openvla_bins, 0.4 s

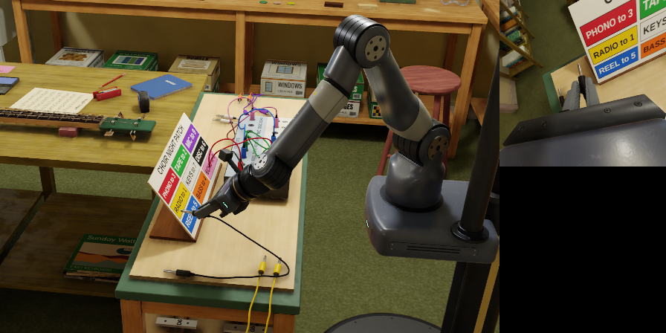R -113 107 1545, -73 44 53, 32 -46 83, 13. Base. Camera 998, 2 -87 -49

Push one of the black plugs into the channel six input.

163 51 155 119 178 147 0 128 128 128
